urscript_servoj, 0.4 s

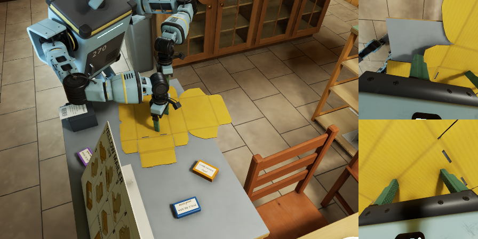R joints 116 28 -92 78 -91 87 -146, 593 -166 15, 0 0 -100, 28 -96 0, 100. L joints 128 19 -103 101 95 -76 128, 472 32 37, 5 -4 -100, 73 -69 6, 0. Torso joints 398. Base. Camera 1179 -841 946, -41 56 -72, 81 58 -1
servoj([2.0166, 0.4878, -1.6014, 1.3533, -1.5882, 1.5178, -2.5561]) # right
rq_move(24) # right
servoj([2.2296, 0.3278, -1.8007, 1.7676, 1.6651, -1.3289, 2.2290]) # left
rq_move(255) # left
set_torso([0.398])
set_base([0.000, 0.000, 0.0000])

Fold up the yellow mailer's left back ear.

servoj([1.9987, 0.4818, -1.6108, 1.3412, -1.5950, 1.5022, -2.5620]) # right
rq_move(23) # right
servoj([2.1935, 0.3153, -1.8219, 1.7463, 1.6658, -1.3455, 2.2174]) # left
rq_move(254) # left
set_base([0.000, 0.000, -0.0001])
